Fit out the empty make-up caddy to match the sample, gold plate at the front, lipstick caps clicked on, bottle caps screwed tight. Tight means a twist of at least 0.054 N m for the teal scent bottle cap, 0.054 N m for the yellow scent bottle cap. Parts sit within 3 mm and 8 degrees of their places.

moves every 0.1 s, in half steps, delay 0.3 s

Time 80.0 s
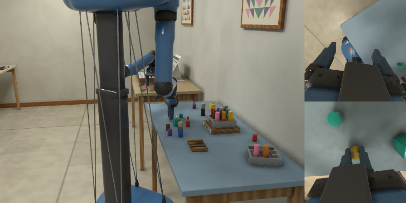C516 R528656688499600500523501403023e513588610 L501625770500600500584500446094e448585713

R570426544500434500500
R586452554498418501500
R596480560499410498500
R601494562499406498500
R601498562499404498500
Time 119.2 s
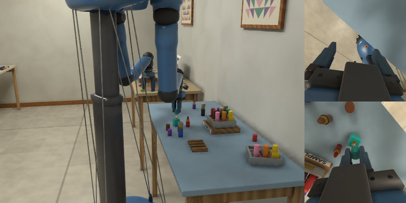C516 R535641660500600500416500555023e517590583 L492624742500600500561500421094e457589674

R499498498
hold
R499504498
R501510497
R501512497
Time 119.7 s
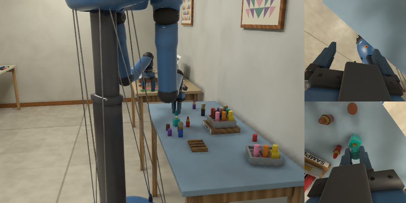C516 R535642660500600500415500552023e517590582 L492624742500600500561500421094e457589674

R499514498
R499514498
R499512498
R500510500500526500500
R500506500500572500500
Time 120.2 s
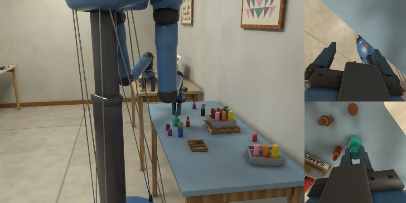C516 R535644659500600500415500552023e517590581 L492624742500600500561500421094e457589674

R500508500500604500500
R500508500500614500500
R500508500500614500500
R500508500500616500500
R500508500501616502500
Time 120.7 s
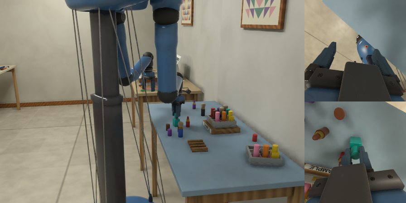C516 R535646659500600500447500585023e517590582 L492624742500600500561500421094e457589674

R500508500501614502500
R500508500500614500500
R502508499500616500500
R502508499500616500500
R502508499500616500500
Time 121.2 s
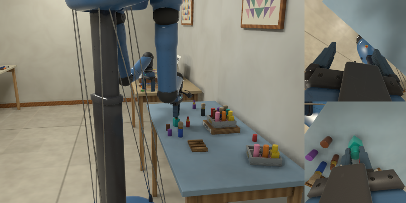C516 R535646659500600500549500587023e517590582 L492624742500600500561500421094e457589674

R502508499500616500500
R502508499500614500500
R502508499500614500500
R502508499500616500500
R501508497500616500500
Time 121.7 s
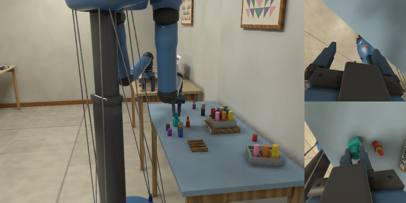C516 R535646660500600500600500508023e517590582 L492624742500600500561500421094e457589674

R501508497500614500500
R501508497501614502500
R501508497501616502500
R499508498500616500500
R499508498500614500500
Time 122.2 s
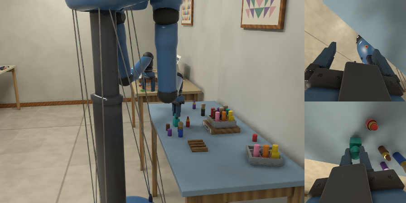C516 R535646659501600500545500411023e517590582 L492624742500600500561500421094e457589674

R500508500500614500500
R500508500500616500500
R499508498500616500500
R499508498500616500500
R500506500500596500514
